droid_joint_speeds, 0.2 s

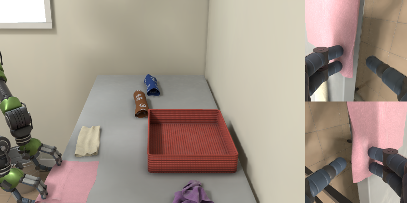R joints -50 -26 86 -8 -54 55, 293 -110 796, 75 -1 -67, 67 -1 75, 29, tips 0 -22 145, 12 24 147, -12 24 147. L joints -50 -26 85 -7 -55 53, 294 106 795, 74 -1 -67, -67 1 -74, 30, tips 0 22 145, 12 -25 147, -12 -26 146. Torso joints 815. Base. Camera 677 -1199 1587, 0 93 -37, 100 0 0

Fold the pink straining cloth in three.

[0.05, 0.00, 0.04, 0.01, -0.03, -0.06, 0.84, 0.000, 0.009, 0.000, 0.000, -0.014, 0.000, 0.000, -0.013, 0.000, 0.04, -0.01, 0.05, 0.01, -0.04, -0.05, 0.85, 0.000, -0.012, 0.000, 0.000, 0.016, 0.001, 0.000, 0.040, 0.000, 0.000, 0.000, 0.000, 0.00]
